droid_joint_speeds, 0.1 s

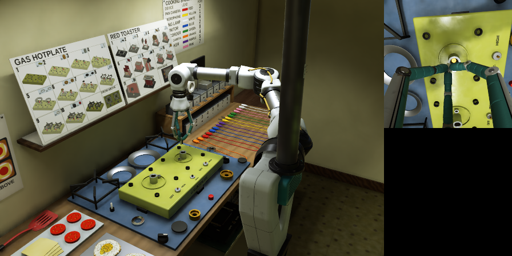R joints 118 59 -115 77 -78 90 49, 578 -396 168, 0 -1 -100, -83 56 0, 3, tips 0 -6 199, 8 5 199, -7 4 199. Torso joints 342. Base. Camera -216 776 914, 48 -76 -44, -85 -53 -1

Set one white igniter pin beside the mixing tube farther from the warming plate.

[-0.17, 0.00, -0.01, 0.16, -0.08, -0.18, 0.12, 1.00, 0.000, 0.000, 0.000, 0.000, 0.000, 0.000, 0.000, 0.000, 0.000, 0.000, 0.000, 0.000, 0.00]
